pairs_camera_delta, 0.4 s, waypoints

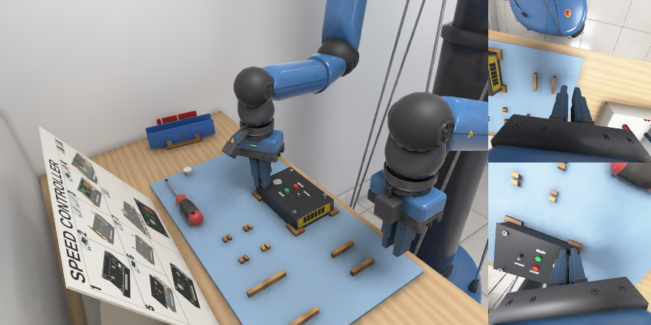R 41 39 821, 10 82 57, -89 -18 42, 7. L 245 130 593, 10 81 57, 51 45 -73, 12. Camera 566, -10 -81 -57

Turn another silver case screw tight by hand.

R: position x=+0 y=+1 z=+1 rotation rx=-0.5 ry=-5.1 rz=-3.6 grip=+15 | L: position x=+0 y=+0 z=+0
